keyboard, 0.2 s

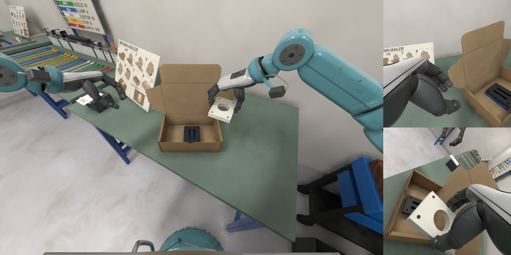R 113 286 352, 0 100 9, -91 -4 42, 69, tips 14 5 125, 21 89 125, 4 89 125. L -242 259 347, 53 85 1, -20 13 -97, 30, tips 15 -25 124, 21 -69 125, 4 -69 125. Base. Head 0 49. Camera 1301, 0 75 66, 100 0 0

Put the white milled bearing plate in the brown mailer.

R> a33 f20 w4 q8 l1 x15 L> a1 f7 w15 k2 q3 l5
